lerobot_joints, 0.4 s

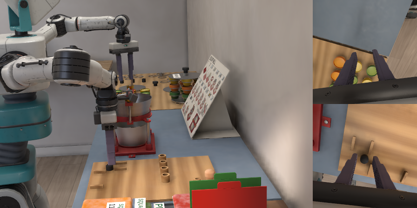R joints 112 62 -125 136 -94 72 77, 313 -245 47, 0 0 -100, -11 -99 0, 40. L joints 120 60 -117 84 -76 91 -56, 491 408 178, 1 0 -100, -98 -22 -1, 40. Torso joints 375. Base. Camera 150 -1562 571, 23 94 -26, 97 -25 -4
{"right_j1.pos": 111.9, "right_j2.pos": 62.1, "right_j3.pos": -124.8, "right_j4.pos": 135.6, "right_j5.pos": -93.8, "right_j6.pos": 72.4, "right_j7.pos": 77.1, "right_grip.pos": 31, "left_j1.pos": 119.7, "left_j2.pos": 59.8, "left_j3.pos": -116.7, "left_j4.pos": 84.5, "left_j5.pos": -75.6, "left_j6.pos": 90.6, "left_j7.pos": -56.1, "left_grip.pos": 31, "t1.pos": 375.1, "forward.pos": 0.0, "left.pos": 0.0, "turn_left.pos": 0.0}

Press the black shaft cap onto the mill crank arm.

{"right_j1.pos": 104.6, "right_j2.pos": 62.3, "right_j3.pos": -122.9, "right_j4.pos": 135.3, "right_j5.pos": -99.4, "right_j6.pos": 71.5, "right_j7.pos": 78.7, "right_grip.pos": 31, "left_j1.pos": 119.5, "left_j2.pos": 59.9, "left_j3.pos": -116.8, "left_j4.pos": 84.6, "left_j5.pos": -75.7, "left_j6.pos": 90.2, "left_j7.pos": -56.1, "left_grip.pos": 31, "t1.pos": 377.4, "forward.pos": -0.2, "left.pos": -0.1, "turn_left.pos": 0.0}
